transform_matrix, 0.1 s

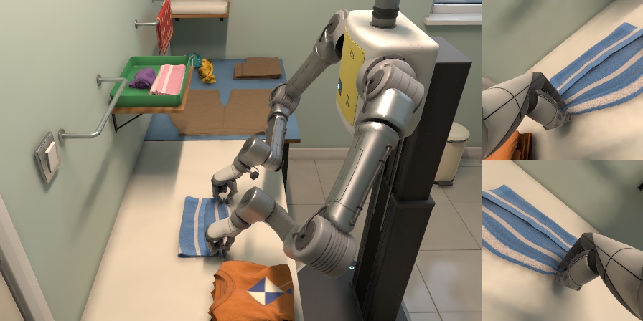R 488 -45 15, 0 1 -100, 100 0 0, 0, tips 17 40 133, 18 60 133, 7 48 68, -11 47 60. L 496 196 17, 0 0 -100, -100 0 0, 0, tips 17 -40 133, 19 -59 134, 7 -49 67, -12 -47 60. Base. Camera 441 1108 984, -1 -82 -57, -100 2 -1
right matrix: 0.001 1.000 0.003 0.488 1.000 -0.001 0.006 -0.045 0.006 0.003 -1.000 0.015; gripper: 0.000; thumb: 0.017 0.040 0.133; index: 0.018 0.060 0.133; middle: 0.007 0.048 0.068; ring: -0.011 0.047 0.060
left matrix: 0.000 -1.000 0.000 0.496 -1.000 0.000 -0.003 0.196 0.003 0.000 -1.000 0.017; gripper: 0.000; thumb: 0.017 -0.040 0.133; index: 0.019 -0.059 0.134; middle: 0.007 -0.049 0.067; ring: -0.012 -0.047 0.060
base: 0.000 0.000 0.000

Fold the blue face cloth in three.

right matrix: 0.001 1.000 0.000 0.488 1.000 -0.001 0.004 -0.046 0.004 0.000 -1.000 0.012; thumb: 0.018 0.052 0.129; index: 0.019 0.051 0.130
left matrix: 0.001 -1.000 -0.002 0.496 -1.000 -0.001 -0.003 0.195 0.003 0.002 -1.000 0.015; thumb: 0.018 -0.052 0.129; index: 0.019 -0.049 0.131; middle: 0.007 -0.048 0.068
